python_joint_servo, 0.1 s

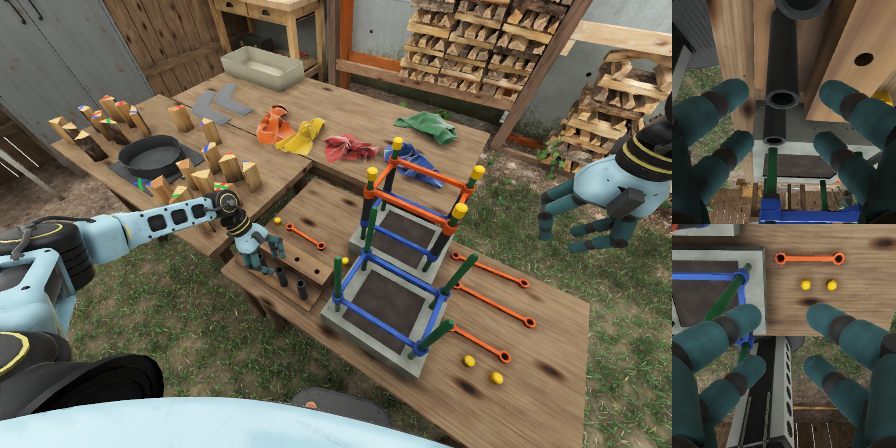R joints 97 67 -82 111 -82 103 -25, 432 -289 464, 0 0 -100, -34 -94 0, 25, tips 19 -21 131, 19 21 131, -19 21 131, -19 -20 131. L joints 51 56 -80 76 -75 63 -7, 442 269 142, -12 -45 -88, 97 -26 0, 40, tips 18 28 131, 19 -28 131, -19 -28 131, -19 28 131. Torso joints 814. Base. Camera 127 15 796, 59 12 -80, 20 -98 0
right.servo_j([1.701, 1.174, -1.430, 1.937, -1.428, 1.794, -0.436])
right.gripper.move(0.025)
right.move_thumb(0.019, -0.021, 0.131)
right.move_index(0.019, 0.021, 0.131)
right.move_middle(-0.019, 0.021, 0.131)
right.move_ring(-0.019, -0.020, 0.131)
left.servo_j([0.887, 0.973, -1.402, 1.332, -1.311, 1.092, -0.122])
left.gripper.move(0.040)
left.move_thumb(0.018, 0.028, 0.131)
left.move_index(0.019, -0.028, 0.131)
left.move_middle(-0.019, -0.028, 0.131)
left.move_ring(-0.019, 0.028, 0.131)
torso.move(0.814)
base.move(0.000, 0.000, 0.000)

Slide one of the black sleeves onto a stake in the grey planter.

right.servo_j([1.700, 1.173, -1.430, 1.936, -1.428, 1.794, -0.436])
right.move_index(0.019, 0.020, 0.130)
right.move_middle(-0.019, 0.020, 0.131)
left.servo_j([0.870, 0.947, -1.405, 1.289, -1.310, 1.077, -0.148])
